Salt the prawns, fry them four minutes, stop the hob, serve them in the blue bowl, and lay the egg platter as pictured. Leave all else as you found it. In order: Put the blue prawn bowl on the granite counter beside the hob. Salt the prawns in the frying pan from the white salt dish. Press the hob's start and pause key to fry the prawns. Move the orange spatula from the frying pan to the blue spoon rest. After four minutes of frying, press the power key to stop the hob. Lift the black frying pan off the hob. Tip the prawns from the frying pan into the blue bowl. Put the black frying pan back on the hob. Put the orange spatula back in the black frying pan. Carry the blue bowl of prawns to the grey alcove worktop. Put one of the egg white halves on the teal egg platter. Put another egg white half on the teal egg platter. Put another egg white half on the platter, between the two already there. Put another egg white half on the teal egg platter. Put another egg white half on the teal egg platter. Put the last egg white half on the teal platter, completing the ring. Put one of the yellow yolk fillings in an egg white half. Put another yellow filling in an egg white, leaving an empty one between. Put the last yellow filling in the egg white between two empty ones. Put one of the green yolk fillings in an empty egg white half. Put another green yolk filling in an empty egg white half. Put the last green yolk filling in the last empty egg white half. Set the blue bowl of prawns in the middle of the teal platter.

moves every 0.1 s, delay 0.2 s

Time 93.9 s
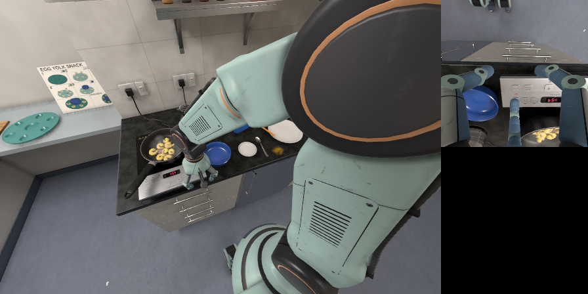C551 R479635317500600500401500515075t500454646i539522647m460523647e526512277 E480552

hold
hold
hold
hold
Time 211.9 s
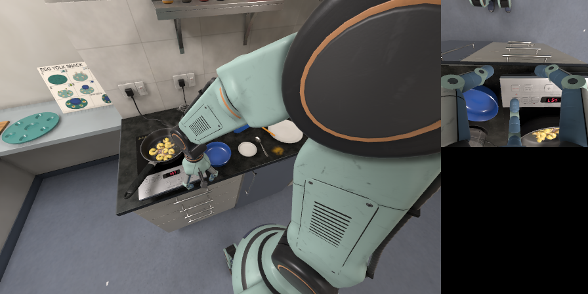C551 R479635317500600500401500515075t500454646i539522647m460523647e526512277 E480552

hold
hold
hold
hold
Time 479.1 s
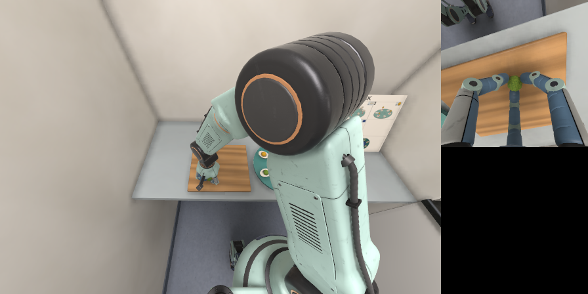C554 R487659320500600501432499573022t500481646i517510646m484509646e521524283 E500554

R548495503500508500500
R551500503500508500500
R552500503500508499500
R551500503500508499500
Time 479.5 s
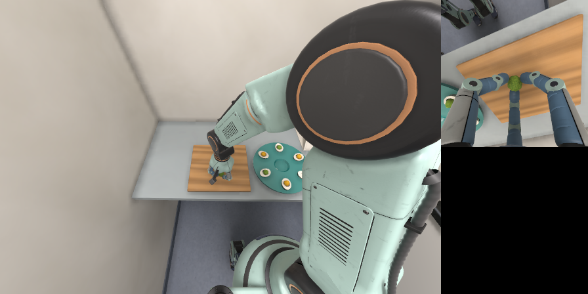C554 R504651321499600500439500579022t500481646i517510646m484509646e532517278 E500554

R551500503500508499500
R552500504500508499500
R552500504500508499500
R552501503500508499500
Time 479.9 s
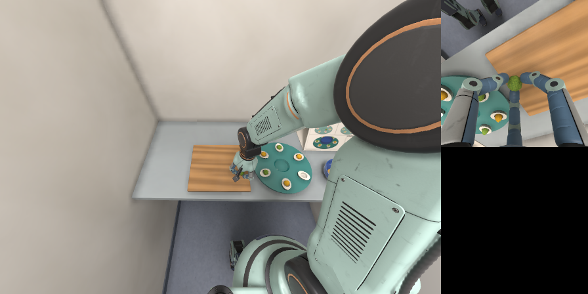C554 R526651322499600500449500586022t500481646i517510646m484509646e542515277 E500554

R552501503500508499500
R552500503500509498500
R552500504500509498500
R552500504500508499500
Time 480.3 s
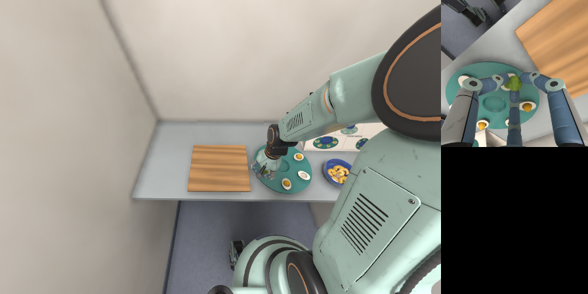C554 R549651323499600500460500592022t500481646i517510646m484509646e551515277 E500554

R552500503500508499500
R553500503500508499500
R551501503500508499500
R551503504500508498500
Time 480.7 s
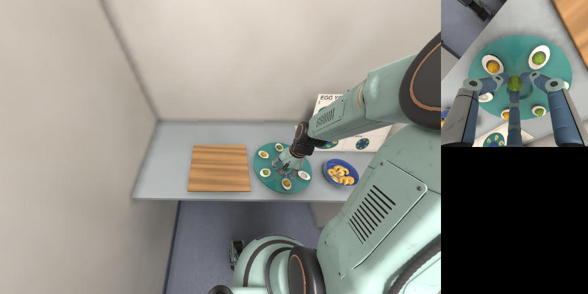C554 R569651324499600500471500596022t500481646i517510646m484509646e560515278 E500554

R550507503500507498500
R540512503500504499500
R529515503
R515511502
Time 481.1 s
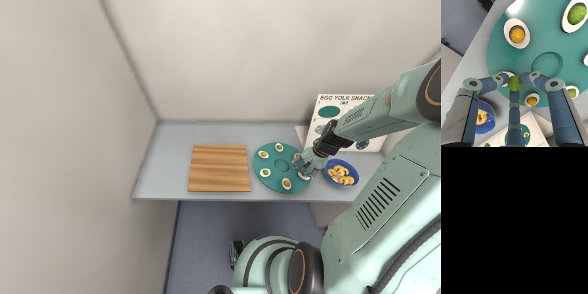C554 R594652325499600500484500599022t500481646i517510646m484509646e569519281 E500554

R504504500
hold
hold
hold
